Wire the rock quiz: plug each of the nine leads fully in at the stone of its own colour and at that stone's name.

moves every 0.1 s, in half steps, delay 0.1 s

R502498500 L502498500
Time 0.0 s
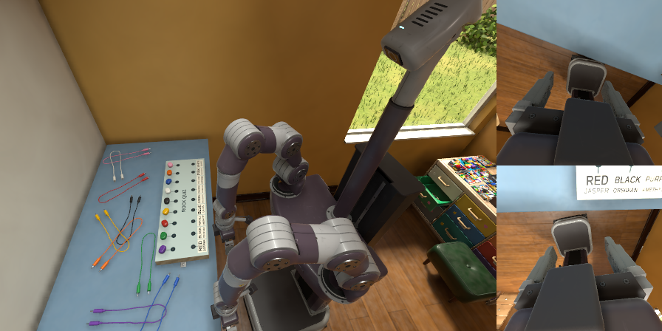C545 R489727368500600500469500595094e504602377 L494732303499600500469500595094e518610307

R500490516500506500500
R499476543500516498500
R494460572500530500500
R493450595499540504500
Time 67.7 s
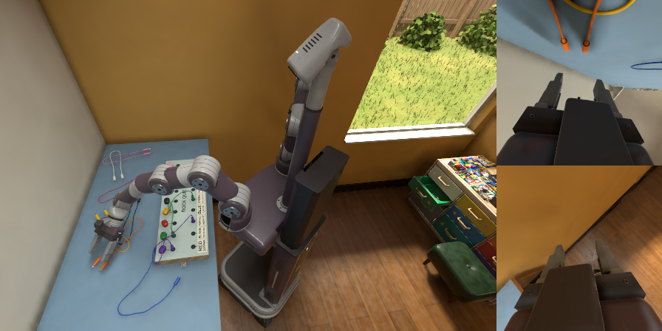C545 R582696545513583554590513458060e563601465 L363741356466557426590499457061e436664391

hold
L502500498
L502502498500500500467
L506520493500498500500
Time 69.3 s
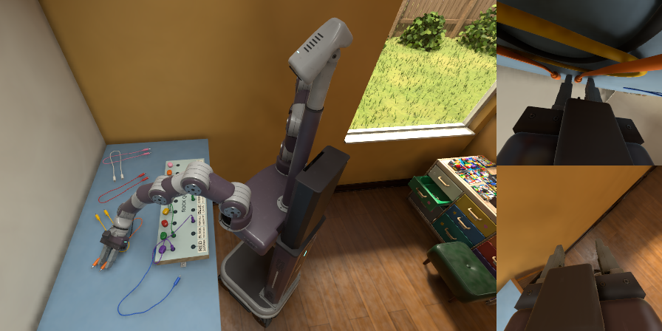C545 R582697545513583554590513458060e563601465 L365756354469557424593500463028e433676391

L502504498502500500472
L500502498
hold
hold
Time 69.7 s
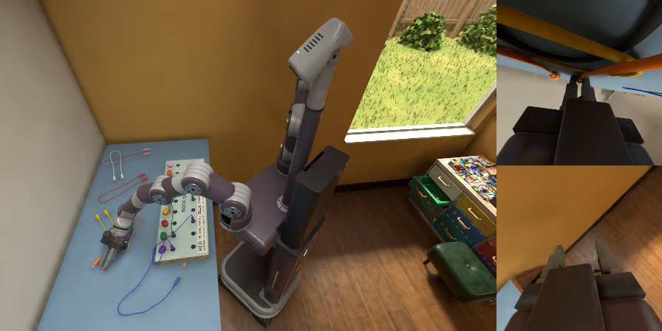C545 R582697545513583554590513458060e563601465 L365756354469557424593500463012e433676391

hold
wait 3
L504474509498506491500
L509448523494514482500
L522442548489526465500
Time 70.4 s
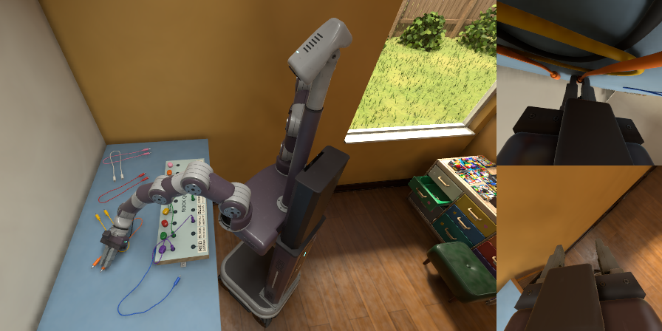C545 R582696545513583554590513458060e563601465 L365753355469557424592496460012e434671393

L534454571485536448500
L539464591481542438500
L542470599478546440500
L543474602480548440500
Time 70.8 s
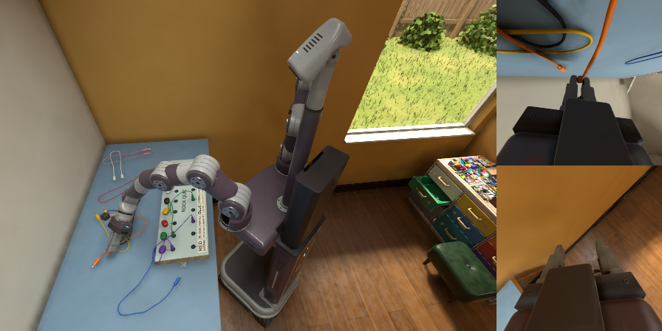C545 R582697545513583554590513458060e563601465 L371745368470560425574465443012e436663399

L543472604480548442500
L542472606480550444500
L544472608480552444500
L543470610480554444500
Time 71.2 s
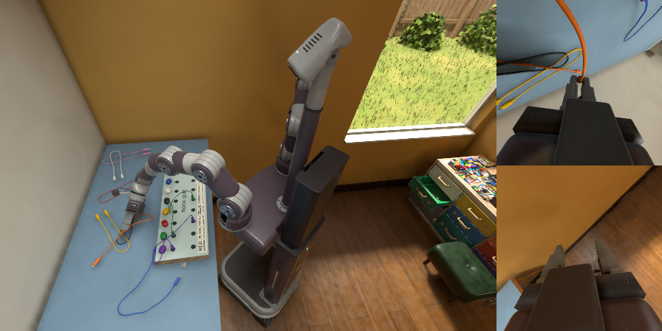C545 R582697545513583554590513458060e563601465 L381739393468561427524431432012e442654414

L543470612481554447500
L542470616481554449500
L542470618482556451500
L542470618484556451500
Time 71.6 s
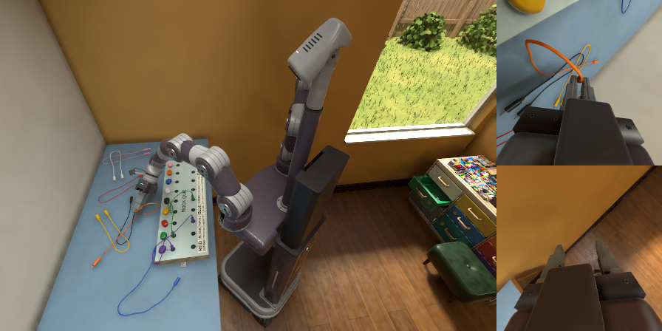C545 R582697545513583554590513458060e563601465 L389733417464563432470423444011e450649426

L542468618484556453500
L539468619485556456500
L539470619487558456500
L541472622489560459500
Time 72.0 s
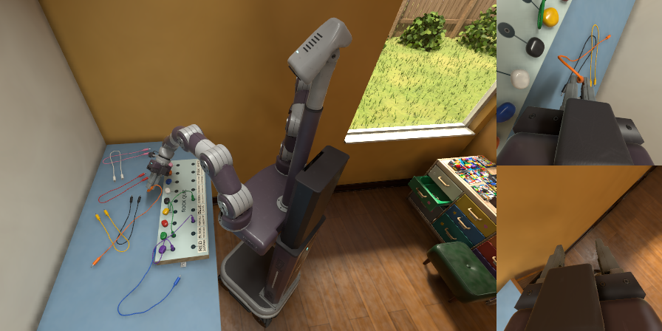C545 R582697545513583554590513458060e563601465 L397727442459569440429434473011e457646435

L544474618491560459500
L547476611489562457500
L551482601487564456500
L552494587483562455500
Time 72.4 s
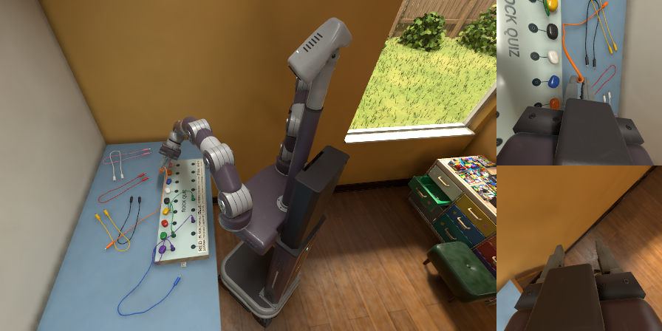C545 R582697545513583554590513458060e563601465 L405722463457576450411455509011e462646441

L549510574481560457500
L539542556478552460500
L526570539479540467500
L512574521484522478500
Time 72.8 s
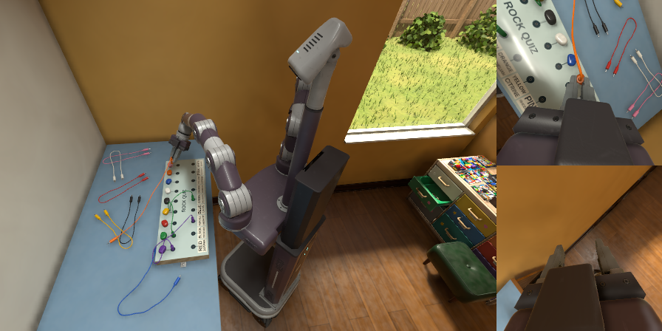C545 R582697545513583554590513458060e563601465 L416727480463582456416491553011e465657450

L505560507492510488500
L502532500
hold
L500498498
